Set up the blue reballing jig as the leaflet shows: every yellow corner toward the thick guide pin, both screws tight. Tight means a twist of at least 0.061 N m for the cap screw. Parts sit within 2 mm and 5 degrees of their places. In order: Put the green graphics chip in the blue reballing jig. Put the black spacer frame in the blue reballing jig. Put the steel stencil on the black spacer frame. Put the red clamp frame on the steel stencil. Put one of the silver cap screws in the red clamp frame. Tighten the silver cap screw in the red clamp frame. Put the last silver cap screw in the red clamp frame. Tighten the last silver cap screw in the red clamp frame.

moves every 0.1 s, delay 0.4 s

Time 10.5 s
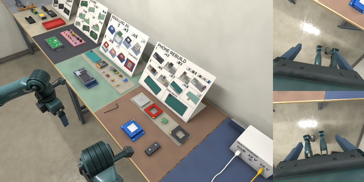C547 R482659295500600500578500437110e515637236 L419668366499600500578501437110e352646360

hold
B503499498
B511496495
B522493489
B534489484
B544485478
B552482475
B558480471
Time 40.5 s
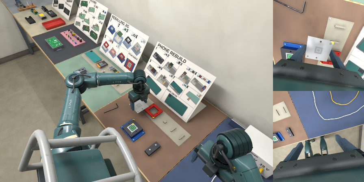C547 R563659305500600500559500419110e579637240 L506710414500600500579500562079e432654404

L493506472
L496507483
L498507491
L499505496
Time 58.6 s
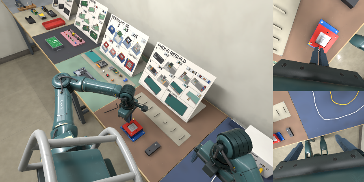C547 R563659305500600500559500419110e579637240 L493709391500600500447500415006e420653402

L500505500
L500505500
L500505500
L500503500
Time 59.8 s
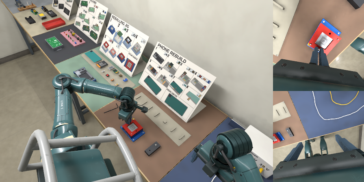C547 R563659305500600500559500419110e579637240 L493713391500600500451500413006e420654402

L499499499
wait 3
L499500500500524500500e499496499
L499500500500549500500
L499500500501560500500
L499500500501561501500
L499500500501562501500
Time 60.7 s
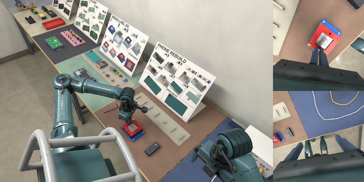C547 R563659305500600500559500419110e579637240 L493714391500600500451500413006e420654402

L499500500501562501500e501499500
L499500500501562500500
L499500500501562500500
L499500500500561501500
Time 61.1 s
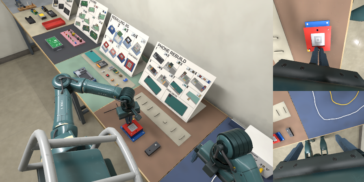C547 R563659305500600500559500419110e579637240 L493714391500600500404500471006e419654402

L499500500501561501500e501499500
L498500500501562501500
L498500500501562500500
L498500500500561501500
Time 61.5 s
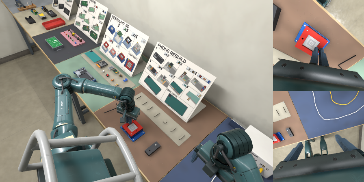C547 R563659305500600500559500419110e579637240 L494714391501600500417500555006e419655402

L498500500501562501500e500500500
L498500500501562501500
L498500500501562501500
L498500500501561501500
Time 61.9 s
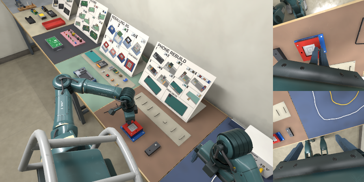C547 R563659305500600500559500419110e579637240 L494714391501600500489500599006e419655402

L499500500501561501500e500499500
L499500500501562501500
L499500500501562501500
L499500500500561501500
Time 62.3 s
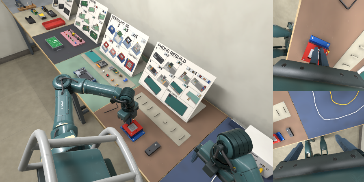C547 R563659305500600500559500419110e579637240 L494714391501600500561500579006e419656402

L499500500500561501500e500498500
L499500500501561500500
L499500500501561500500
L499500500501561501500
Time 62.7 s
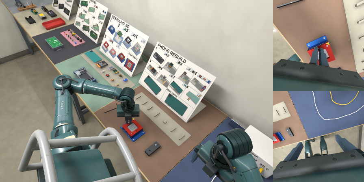C547 R563659305500600500559500419110e579637240 L494714391500600500600500503006e419656402

L499500500501557501500
L499500500500536501500e500498500
L499500500500514500500
hold
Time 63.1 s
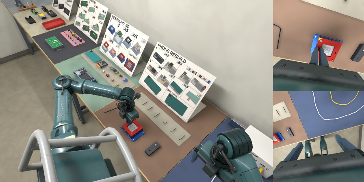C547 R563659305500600500559500419110e579637240 L493714391501600500557500418006e419656402

hold
L499500500500499501514
L499500500500499501506
L500500500500500500500
